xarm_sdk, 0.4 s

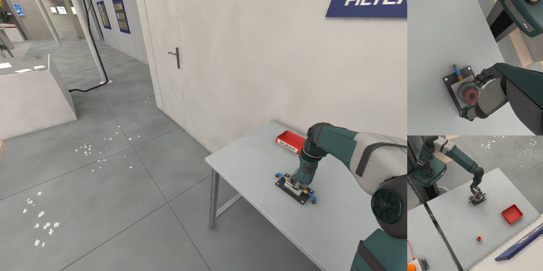R 584 68 91, 60 0 -80, -80 0 -60, 64, tips 15 8 125, 21 88 125, 4 87 126. Base. Camera 16 215 626, 69 39 -61, 49 -87 0
arm.set_servo_cartesian([584.1, 67.7, 91.3, -143.4, -0.1, -90.3])
arm.set_gripper_position(571)
arm.move_thumb(15.4, 7.6, 124.6)
arm.move_index(21.3, 87.6, 125.5)
arm.move_middle(3.9, 86.6, 125.7)
base.move(0.0, 0.0, 0.0)

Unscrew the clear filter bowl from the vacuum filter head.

arm.set_servo_cartesian([585.0, 69.7, 92.2, -143.1, 0.0, -116.0])
arm.set_gripper_position(687)
arm.move_thumb(15.3, 0.4, 124.6)
arm.move_index(21.7, 94.3, 125.2)
arm.move_middle(3.8, 94.1, 125.6)
